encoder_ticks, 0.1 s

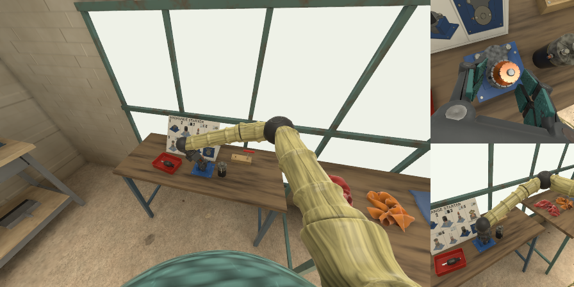R joints 89 14 68 86 -110 -85 -48, 810 22 105, 26 -35 -90, -81 -58 0, 61. Torso joints 788. Camera 135 -9 826, 76 -8 -64, -10 -99 0
3060,2203,2824,3028,794,1086,1502,61,788

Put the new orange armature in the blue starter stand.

3060,2203,2825,3028,794,1086,1502,62,788
